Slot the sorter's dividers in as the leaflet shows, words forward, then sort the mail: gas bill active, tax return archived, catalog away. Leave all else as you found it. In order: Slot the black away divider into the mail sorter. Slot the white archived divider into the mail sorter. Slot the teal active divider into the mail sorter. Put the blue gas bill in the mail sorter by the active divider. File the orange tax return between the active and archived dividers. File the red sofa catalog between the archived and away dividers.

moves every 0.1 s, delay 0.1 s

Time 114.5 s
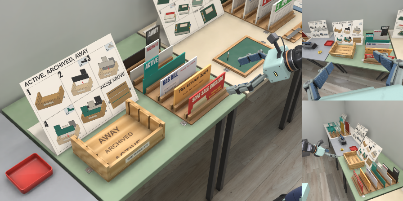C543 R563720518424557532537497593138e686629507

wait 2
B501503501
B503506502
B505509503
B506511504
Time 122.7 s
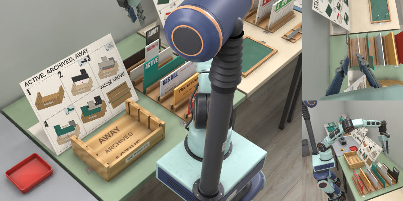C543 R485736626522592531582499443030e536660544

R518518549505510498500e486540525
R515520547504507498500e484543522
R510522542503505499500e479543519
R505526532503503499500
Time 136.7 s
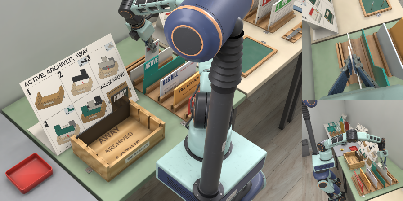C543 R498774627530590531572500431004e543678557

R500489500
R500477500
R500468500
R500463499
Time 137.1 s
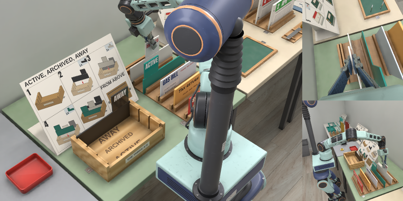C543 R498767627530590531572500431004e543676556

R502456496
R503450493
R504448487
R505451480499500499500e505472478
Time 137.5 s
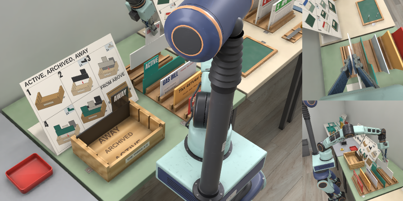C543 R499747625530590531572500431004e545668550

R503457470
R500464462499500499500
R496472455
R491480451499500499500
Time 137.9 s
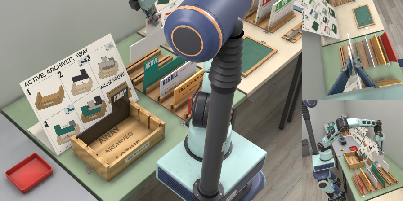C543 R499730611530590531573499431004e548655540

R486487449498500498500
R483492448
R480496448498501499500
R479498448e488487482
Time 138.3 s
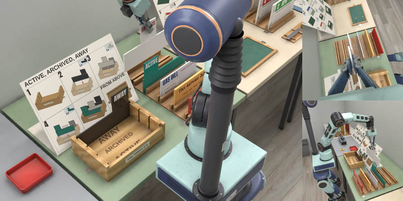C543 R493724589532590530573497431004e548646529

R478501450e486489484
R476503450498500499500e485492489
R475505451e483495493
R474506453e482498495
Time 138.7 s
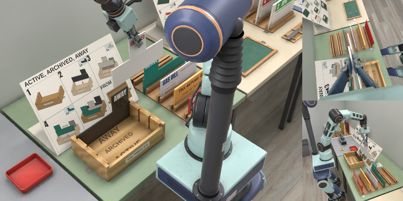C543 R483724567533590529572495431004e542641522

R474509452e479500497
R475511454499500499500e477502500
R475515455e475504503
R475519456498500500500e473506504
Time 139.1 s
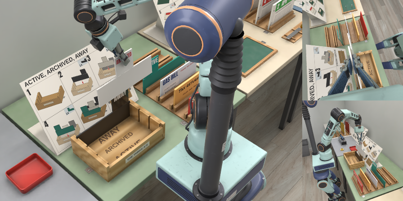C543 R472729546535589529572494431004e533640520

R478524459
R483528465
R489530475
R493529485
